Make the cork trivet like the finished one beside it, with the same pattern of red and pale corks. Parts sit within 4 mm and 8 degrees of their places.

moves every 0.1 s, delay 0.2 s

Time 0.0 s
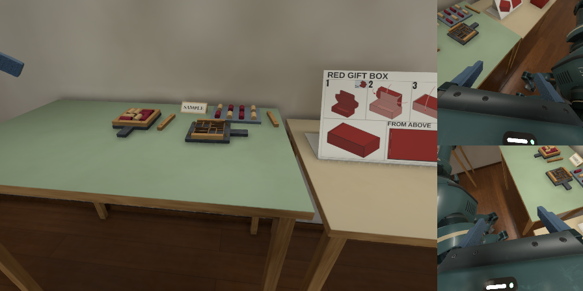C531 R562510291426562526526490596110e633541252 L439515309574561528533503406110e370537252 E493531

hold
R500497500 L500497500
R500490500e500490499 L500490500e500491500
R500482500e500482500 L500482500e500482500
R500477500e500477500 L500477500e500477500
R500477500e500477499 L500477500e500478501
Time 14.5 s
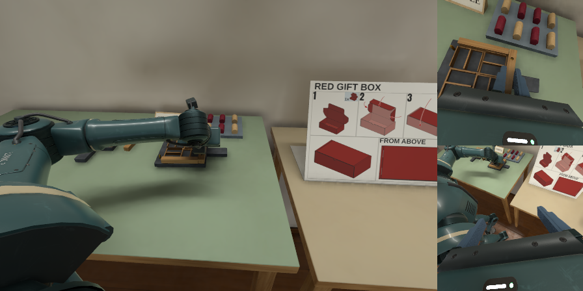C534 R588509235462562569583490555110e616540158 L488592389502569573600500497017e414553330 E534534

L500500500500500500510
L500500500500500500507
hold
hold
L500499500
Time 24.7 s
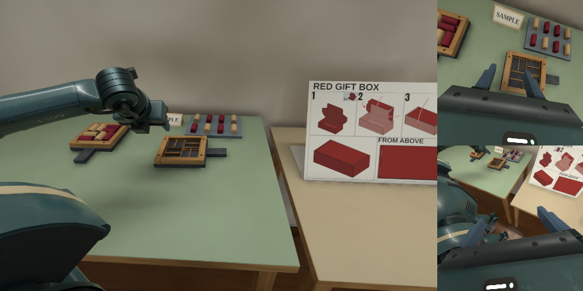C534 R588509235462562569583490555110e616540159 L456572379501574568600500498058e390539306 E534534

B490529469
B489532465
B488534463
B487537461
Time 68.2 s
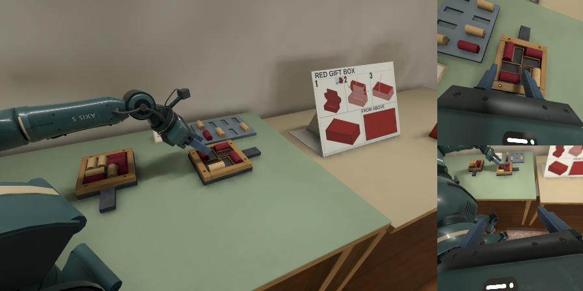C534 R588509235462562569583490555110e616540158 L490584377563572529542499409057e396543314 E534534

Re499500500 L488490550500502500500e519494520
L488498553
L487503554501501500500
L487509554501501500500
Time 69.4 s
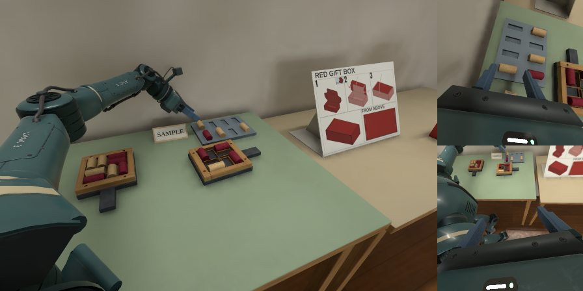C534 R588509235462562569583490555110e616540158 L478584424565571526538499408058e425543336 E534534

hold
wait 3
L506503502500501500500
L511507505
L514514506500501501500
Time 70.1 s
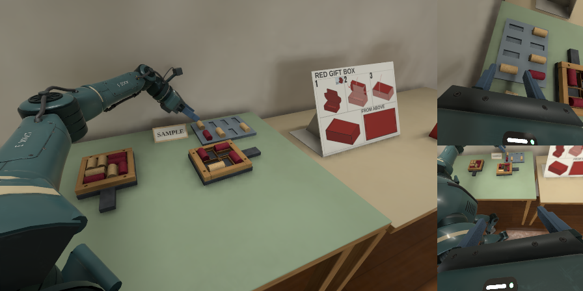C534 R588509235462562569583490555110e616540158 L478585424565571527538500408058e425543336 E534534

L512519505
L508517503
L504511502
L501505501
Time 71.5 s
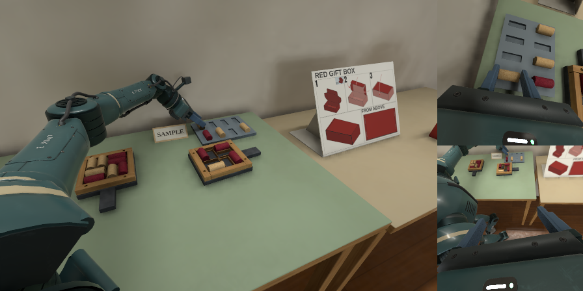C534 R588509235462562569583490555110e616540158 L484593426565572526537500407045e433547339 E534534

hold
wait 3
L500494500
L500487499500499500500
L501479497500494500500
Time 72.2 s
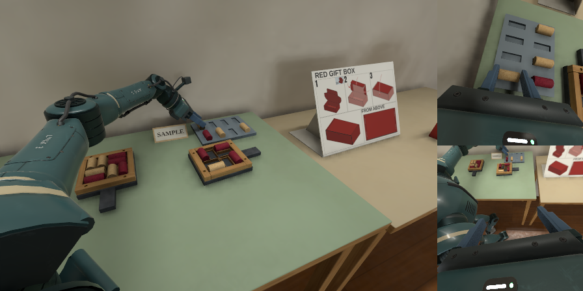C534 R588509235462562569583490555110e616540158 L484592426565572526537500407045e433547339 E534534

L502476495500488500500
L504477491500484500500
L505480487500482500500e473482487
L507484484500481500500
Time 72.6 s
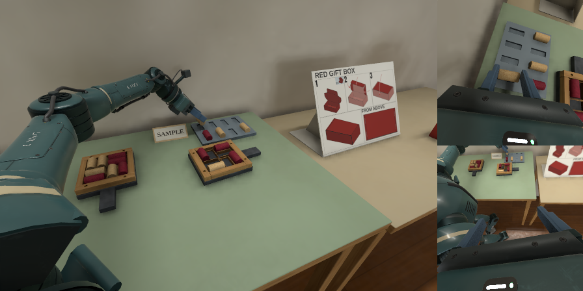C534 R588509235462562569583490555110e616540158 L485585425562572531545500411045e427543337 E534534

L508487482500481500500
L510490480500481500500
L510492479499481500500
L510495479499481500500
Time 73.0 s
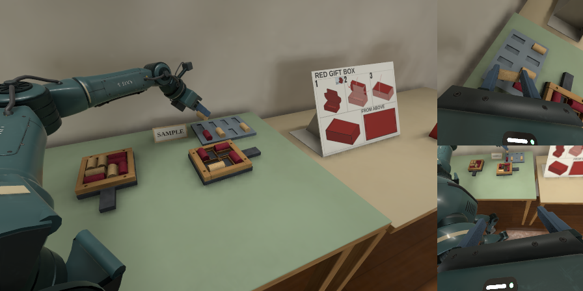C534 R588509235462562569583490555110e616540158 L487578419551572547567501426045e417537332 E534534

L509497479499481500500
L509499479500481499500
L510500478500481499500
L510501478499481500500
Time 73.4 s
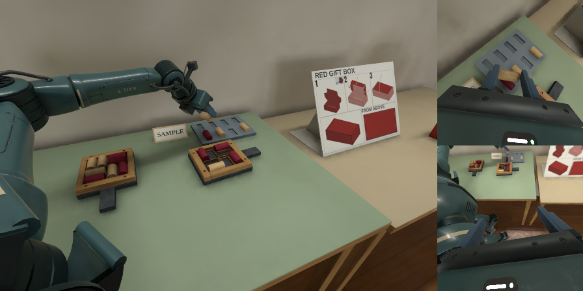C534 R588509235462562569583490555110e616540158 L491576410537572558584501446045e414534330 E534534

L510501478499480500500
L509502479500480500500
L509503478500481500500
L510503478499481500500e523491510
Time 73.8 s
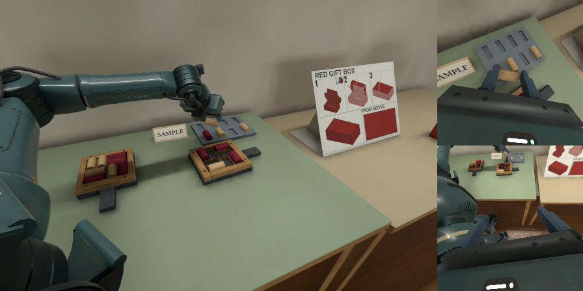C534 R588509235462562569583490555110e616540158 L496576401520572566596500471045e417533332 E534534

L510503478499481499500e526490510
L509504478500481500500
L509505478500481500500
L509507478500481500500
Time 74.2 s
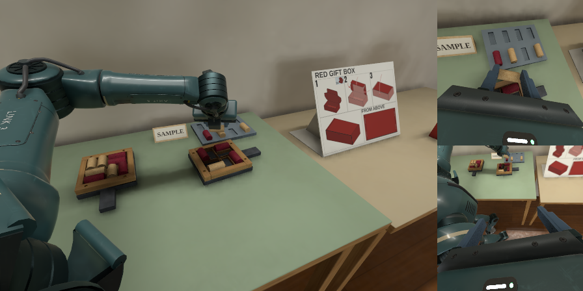C534 R588509235462562569583490555110e616540158 L500577391499572569600500501045e429529337 E534534

L509507479500481500500
L508508482499483500500
L506508485499486500500
L505507488500490499500
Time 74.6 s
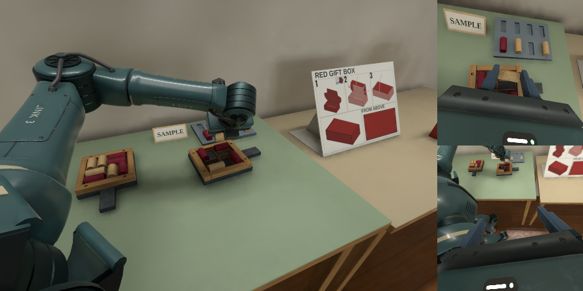C534 R588509235462562569583490555110e616540158 L503579383483572567597500525045e439528339 E534534

L503505492500494500500
L502503496500497500500
L501502498500498500500
hold
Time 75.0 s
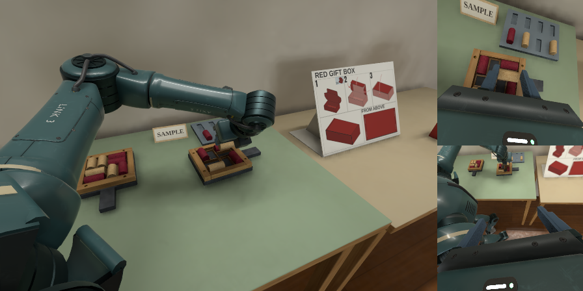C534 R588509235462562569583490555110e616540158 L505582378473572563592500540045e447529341 E534534

hold
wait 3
L498502504
L497504507499500500500
L497509507
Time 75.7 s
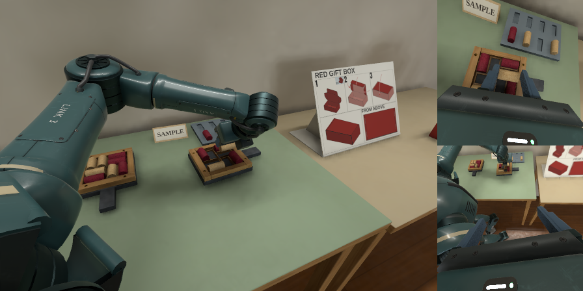C534 R588509235462562569583490555110e616540158 L506583377471572563591500541045e448529341 E534534

L498513506
L499514503500501500500
L499511501e500500500
L499508500e501499500
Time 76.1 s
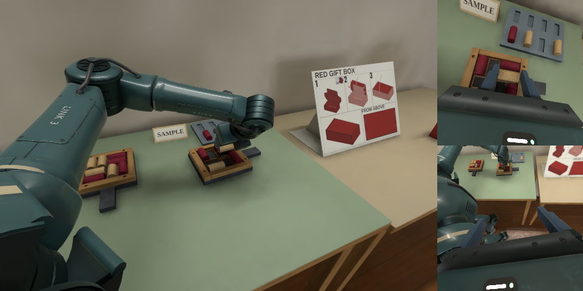C534 R588509235462562569583490555110e616540158 L505586380471573562591501541045e447531341 E534534

L501504500
hold
L500501500
hold
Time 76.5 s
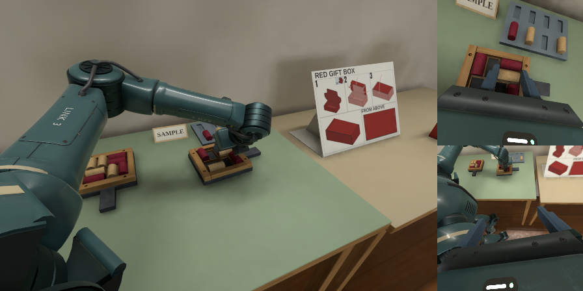C534 R588509235462562569583490555110e616540158 L504590380472573562591501540045e447531341 E534534

hold
L500500500500500500510
L500500500500500500505
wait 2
L500499500
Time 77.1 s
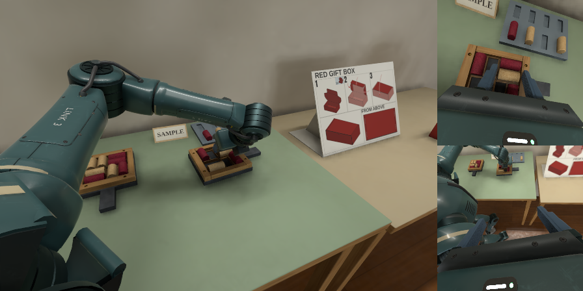C534 R588509235462562569583490555110e616540158 L504590380472573562591501540055e447531341 E534534

L500494500
L499488501500501500508
L498484503500506500500
L498482505500512500500
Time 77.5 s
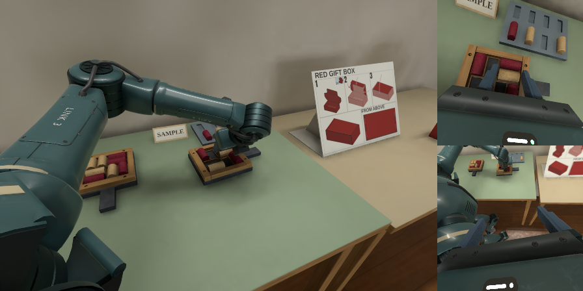C534 R588509235462562569583490555110e616540158 L504589380472573562591501540050e447531341 E534534

L497484506500516500500
L496486507500518500500
L494489509501519500500
L493491510501519500500
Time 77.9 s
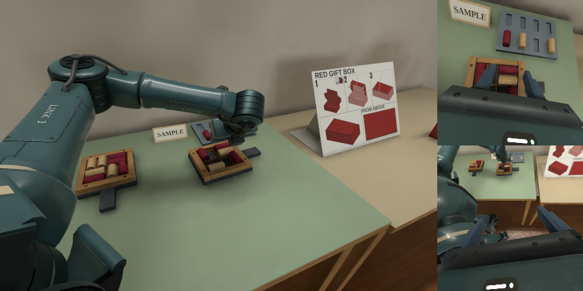C534 R588509235462562569583490555110e616540158 L503582382481573566596501527058e440529340 E534534

L492494511500519500500
L493495511500518500500
L492496512500518500500
L492498512500519500500
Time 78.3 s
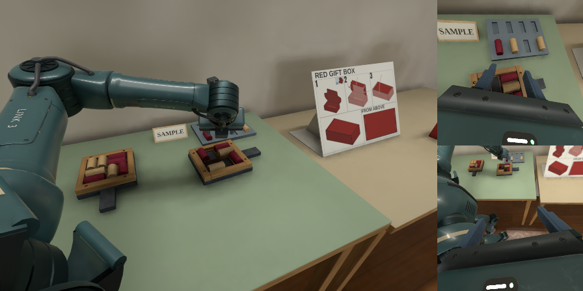C534 R588509235462562569583490555110e616540158 L501578386500573569600501500058e427530336 E534534

L491500512500519500500
L491501512500519500500
L491502512500519500500
L492502512500519500500
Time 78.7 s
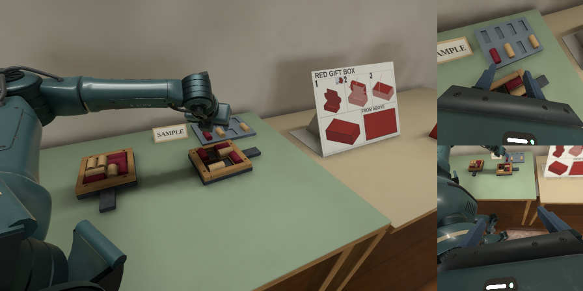C534 R588509235462562569583490555110e616540158 L497577391518573566596500473058e416533331 E534534

L492502511500519500500
L492502511500519500500
L491503511500518500500
L491503511500519500500
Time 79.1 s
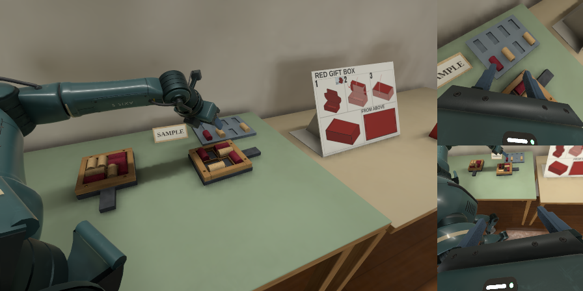C534 R588509235462562569583490555110e616540158 L494578396537573557584500445058e408537326 E534534

L491505511500519500500
L492506511501519500500e501498500
L493506511501519500500e504498503
L493506510501519500500
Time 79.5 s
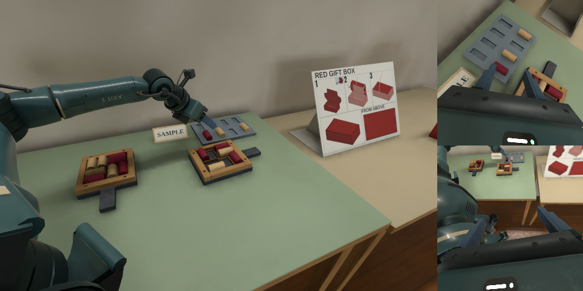C534 R588509235462562569583490555110e616540158 L490580400550573547569499428058e407538325 E534534

L494508507500517500500
L495507506500514500500
L497505504500510500500
L498504503500507500500
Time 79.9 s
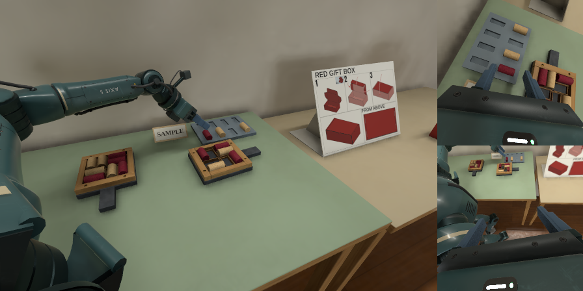C534 R588509235462562569583490555110e616539158 L487582404560572533548500412058e409538326 E534534

L499503501500504500500
hold
hold
hold
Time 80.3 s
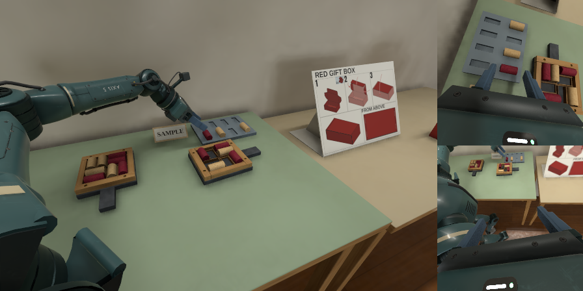C534 R588509235462562569583490555110e616539158 L486584406564572526538499408058e411538328 E534534

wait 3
L505504502
L510508504
L514515505
L513518505
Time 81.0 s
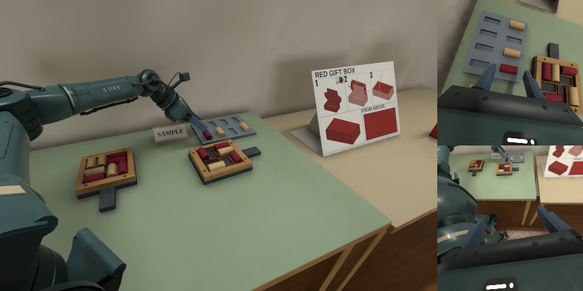C534 R588509235462562569583490555110e616539158 L487584406564572526538499408058e412538329 E534534

L508517503
L503511502
L500505501
hold
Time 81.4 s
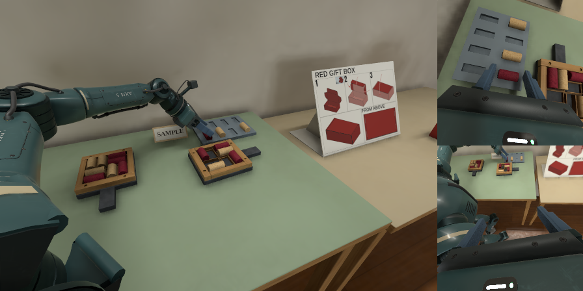C534 R588509235462562569583490555110e616539158 L492592408564572526538499407058e416540331 E534534

L500500500500501500500
L500500500500501500482
hold
hold
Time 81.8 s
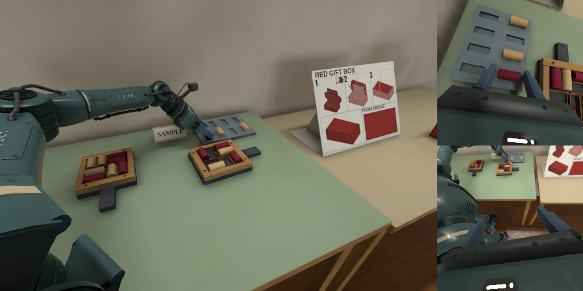C534 R588509235462562569583490555110e616539158 L492592408564572526538500407058e416540332 E534534

hold
hold
L500500500500500500494
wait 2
L500494500
L500487498
L500475494500499500500
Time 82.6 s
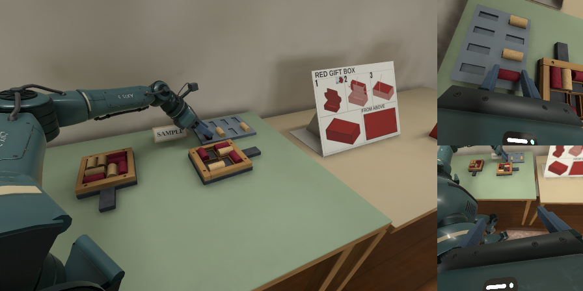C534 R588509235462562569583490555110e616539158 L492592408564572525537500407045e416540332 E534534

L500467488
L501467476500499500500
L502475463500499501500
L502487454500498501500
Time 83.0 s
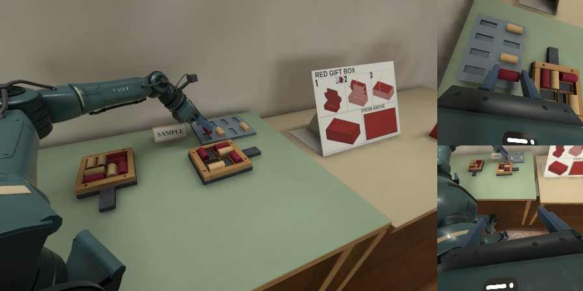C534 R588509235462562569583490555110e616539158 L492583405564572526538500408045e414538330 E534534

L503497452
L503507457499499500500
L502511465
L501513476
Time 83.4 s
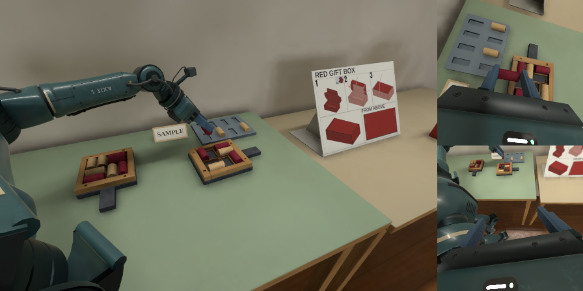C534 R588509235462562569583490555110e616539158 L493577386563573528540500409045e402539320 E534534

L501511485499500501500
L501507493
hold
L499501500
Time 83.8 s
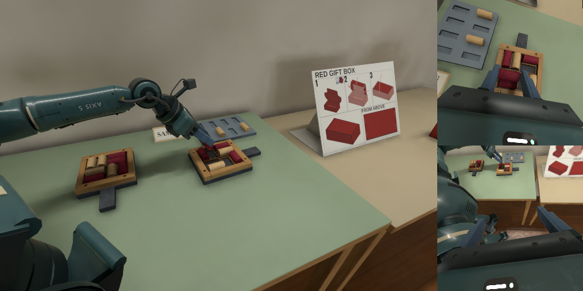C534 R588509235462562569583490555110e616539158 L493581377562573528541500409045e399541318 E534534

hold
hold
hold
hold
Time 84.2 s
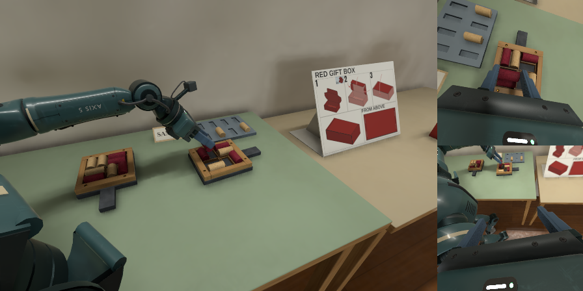C534 R588509235462562569583490555110e616539158 L493582377562574527541500409045e399541317 E534534

L504502502500499499500
L508505503
L508510503
L506514502501500500500
L503514501
L501512500
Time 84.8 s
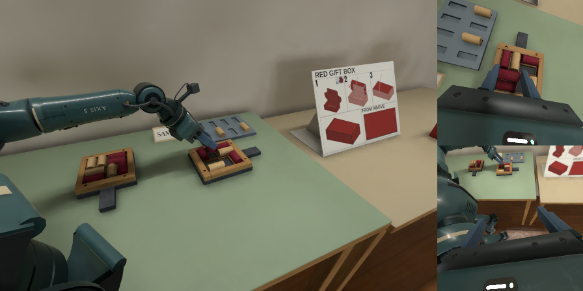C534 R588509235462562569583490555110e616539158 L495584378562573528542499409045e400541319 E534534

L500508500
L500505500
hold
hold
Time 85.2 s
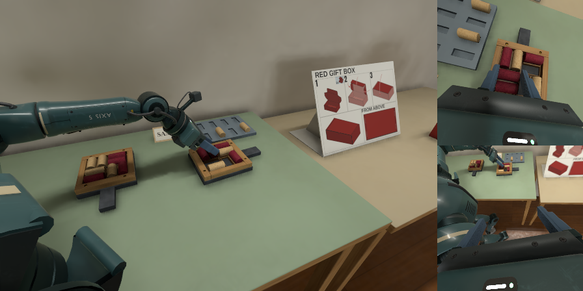C534 R588509235462562569583490555110e616539158 L496589378562573529542500409045e401541320 E534534

hold
L500500500500500500510
L500500500500500500505
hold
hold
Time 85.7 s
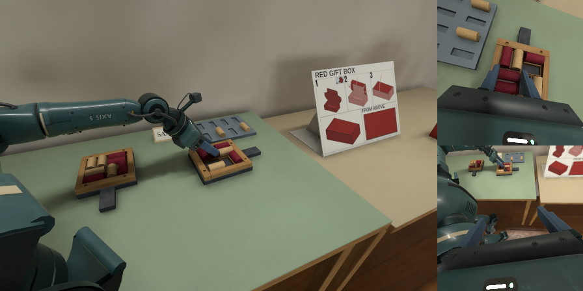C534 R588509235462562569583490555110e616539158 L496589378562573529542500409045e401541320 E534534

L500497500
L500492501
L500483505500500500508
L501473512e506491504
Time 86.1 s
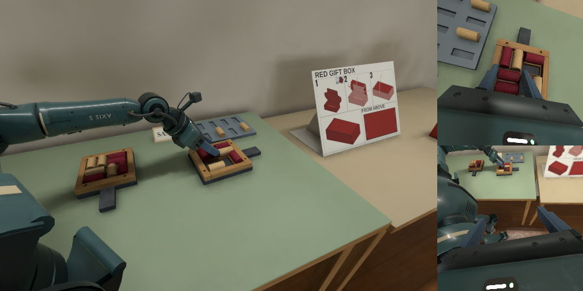C534 R588509235462562569583490555110e616539158 L496589378562573528542500409050e401541320 E534534

L501473523500501501500
L502480536500502501500
L502492544499502501500
L503500548
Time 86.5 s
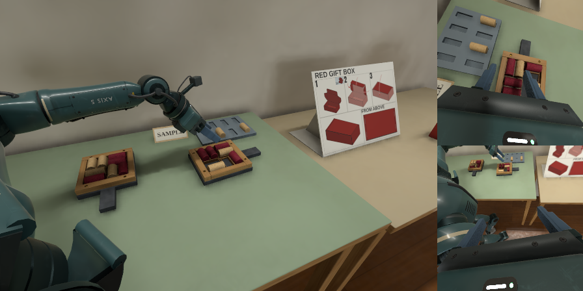C534 R588509235462562569583490555110e616540158 L496579385562573528541500409058e403539322 E534534

L503507544500501501500
L502513538500501501500
L501514528500501501500
L500512518
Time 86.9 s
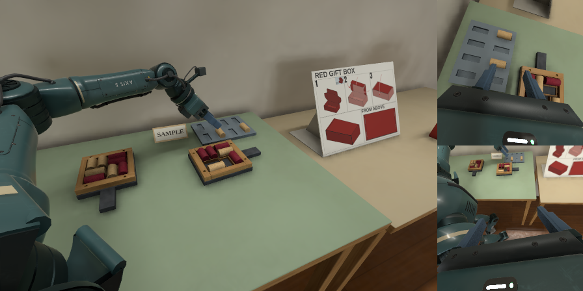C534 R588509235462562569583490555110e616540158 L498580403562574525539500408058e415536330 E534534

L500508510
L500504504
L500501502
hold
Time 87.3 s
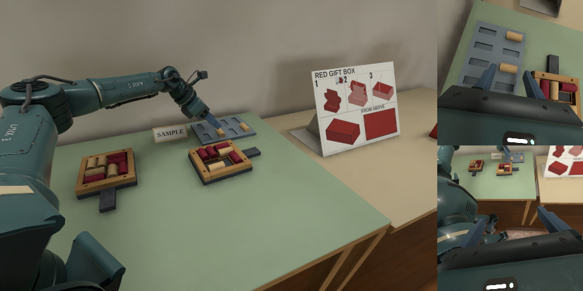C534 R588509235462562569583490555110e616540158 L498584410561575525538500408058e422537334 E534534

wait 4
L505504502
L511508504500501500500
L514514505
L513518504
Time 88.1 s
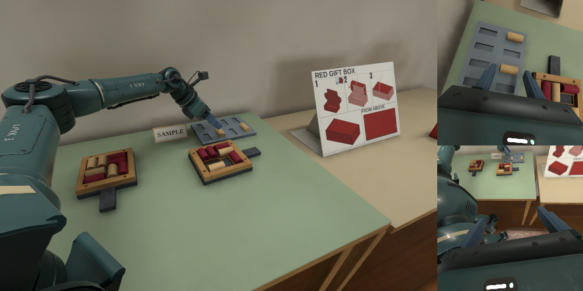C534 R588509235462562569583490555110e616540158 L499585411561575525538500408058e423538335 E534534

L508516503
L504511501
L500505501
L500502500
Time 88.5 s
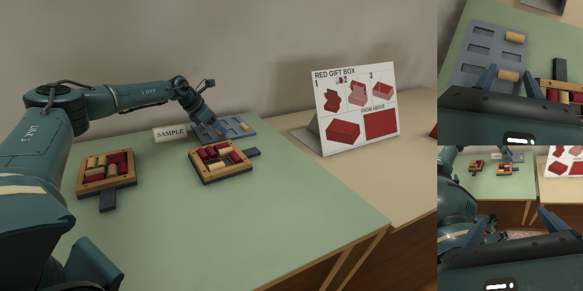C534 R588509235462562569583490555110e616540158 L503592412562575525537500407058e428540337 E534534

hold
L500500500499500500482
L500500500
hold
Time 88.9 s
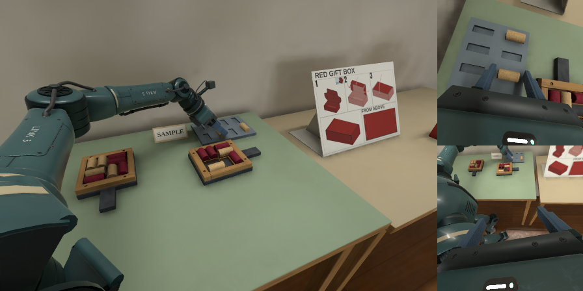C534 R588509235462562569583490555110e616540158 L503593412562575524537499407056e428541337 E534534

hold
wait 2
L500494499500500500494
L500487499500499500500e498492499
L499481498500494500500e493486496
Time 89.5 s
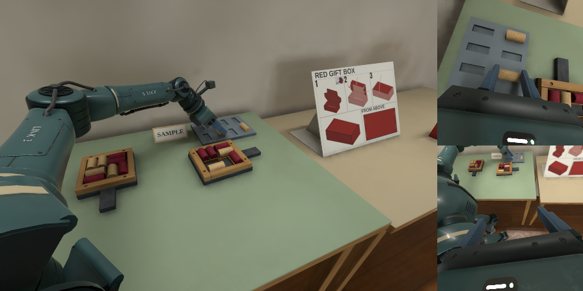C534 R588509235462562569583490555110e616540158 L503593412562575524537499407045e428541337 E534534

L499479495500488500500
L498479492500484501500
L498480489500482501500
L498484486500481500500
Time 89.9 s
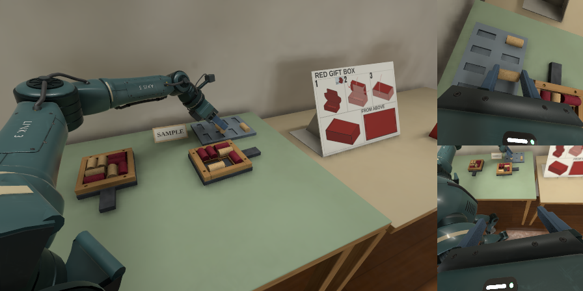C534 R588509235462562569583490555110e616540158 L503586411559575529545499411045e426536336 E534534

L497487484500481500500
L497489482499481500500
L497491481499481500500
L497494480499481500500
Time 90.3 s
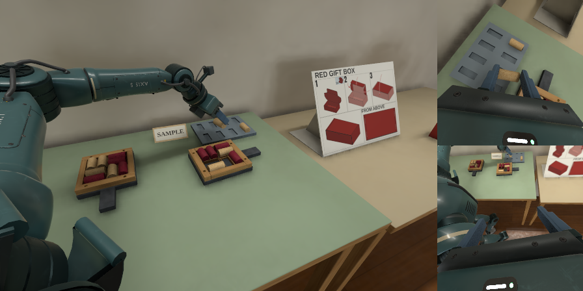C534 R588509235462562569583490555110e616540158 L502579406549575544567500425045e420530332 E534534

L496497480500480500500
L497498479500480500500
L497499479500481500500
L497500479499481500500
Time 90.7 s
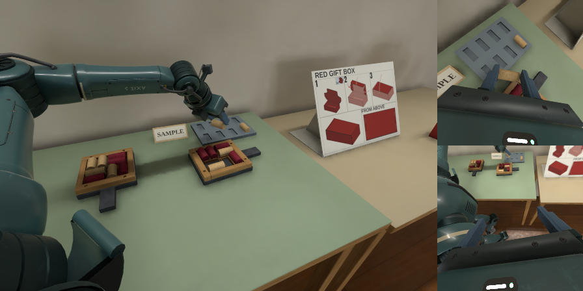C534 R588509235462562569583490555110e616540158 L501576397535576555584500446045e417527330 E534534

L496501479499481500500
L497501479499481500500
L497502479500481500500
L497502479500481500500
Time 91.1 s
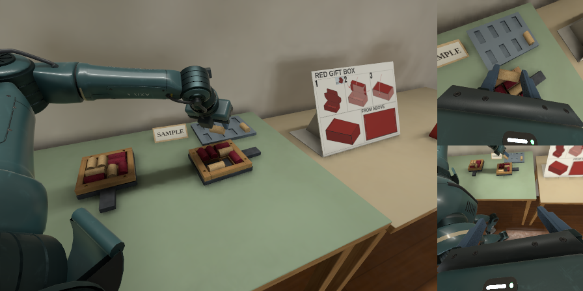C534 R588509235462562569583490555110e616540158 L500576389519576562596500471045e419526331 E534534

L496503478500481500500
L496504478500481500500
L496506479499481500500
L497507479499480500500
